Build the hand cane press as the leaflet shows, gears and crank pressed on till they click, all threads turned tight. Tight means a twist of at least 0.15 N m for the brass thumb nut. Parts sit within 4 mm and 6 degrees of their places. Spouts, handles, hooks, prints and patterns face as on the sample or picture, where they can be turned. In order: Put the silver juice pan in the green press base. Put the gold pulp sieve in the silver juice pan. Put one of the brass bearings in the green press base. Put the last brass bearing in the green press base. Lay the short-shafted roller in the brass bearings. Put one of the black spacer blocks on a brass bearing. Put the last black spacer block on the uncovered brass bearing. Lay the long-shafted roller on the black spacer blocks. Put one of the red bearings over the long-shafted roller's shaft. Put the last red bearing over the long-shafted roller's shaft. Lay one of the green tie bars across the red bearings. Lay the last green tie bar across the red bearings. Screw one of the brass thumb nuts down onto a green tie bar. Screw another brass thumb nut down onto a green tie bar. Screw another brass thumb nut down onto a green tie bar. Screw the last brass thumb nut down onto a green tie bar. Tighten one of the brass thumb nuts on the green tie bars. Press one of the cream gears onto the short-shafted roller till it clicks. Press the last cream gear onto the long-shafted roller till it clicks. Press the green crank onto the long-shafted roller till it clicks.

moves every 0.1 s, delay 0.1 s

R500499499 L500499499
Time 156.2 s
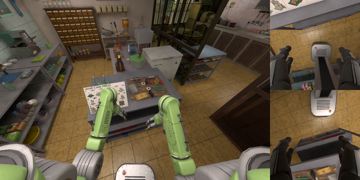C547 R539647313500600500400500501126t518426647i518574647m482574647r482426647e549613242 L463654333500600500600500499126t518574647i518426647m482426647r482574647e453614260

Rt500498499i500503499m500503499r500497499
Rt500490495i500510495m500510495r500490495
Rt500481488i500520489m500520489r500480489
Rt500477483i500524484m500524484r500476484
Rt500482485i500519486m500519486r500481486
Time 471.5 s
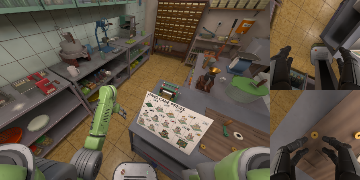C547 R671656246500600500474500597039t519473646i518528647m482528647r482473647e596611244 L463649333500600500600500499126t518574647i518426647m482426647r482574647e452609260

R499518499
R499514499
R499510500
hold
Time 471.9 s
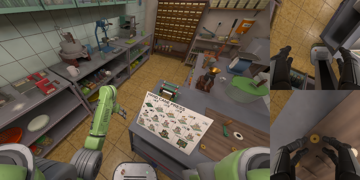C547 R671664245499600500475500597039t519473646i518528647m482528647r482473647e595615244 L463649333500600500600500499126t518574647i518426647m482426647r482574647e452609260

R498501499
hold
hold
Rt500502501i500497500m500496500r500503500
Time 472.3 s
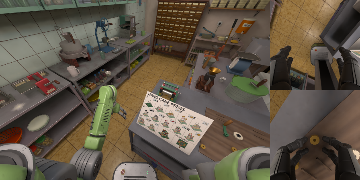C547 R671666245500600500475500597039t519473646i518528647m482528647r482473647e595615244 L463649333500600500600500499126t518574647i518426647m482426647r482574647e452609260

Rt500504501i500494500m500494500r500505500
Rt500505500m500494500r500505500
Rt500506500i500494500m500494500r500505500
Rt500506500i500494500m500494500r500505500
Rt500505500i500494500m500494500r500505500
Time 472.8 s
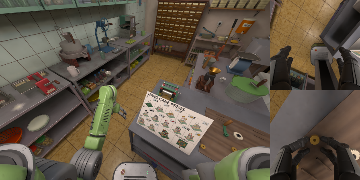C547 R671666245500600500475500597028t519478647i518522647m482522647r482478647e595615244 L463649333500600500600500499126t518574647i518426647m482426647r482574647e452609260

Ri500494500m500494500r500505500
Rt500500499i500499499m500494499r500505500
Ri500500499m500494499r500505500
Rm500494499r500505500
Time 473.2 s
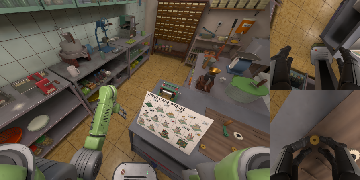C547 R671666245500600500475500597023t519480647i518519647m482515647r482484647e595615244 L463649333500600500600500499126t518574647i518426647m482426647r482574647e452609260

Rm500495500r500505500
Rm500496500r500505500
Rm500496500r500505500
Rm500496500r500505500
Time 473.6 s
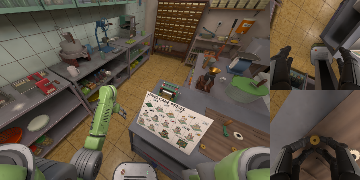C547 R671666245500600500475500597024t519480646i518520647m482508646r482490647e595615244 L463649333500600500600500499126t518574647i518426647m482426647r482574647e452609260

Ri500498500m500499500r500501500
Rt500507498i500489497m500491496r500509496
Rt500513495i500480492m500483490r500518490
Rt500517493i500475489m500478487r500523487
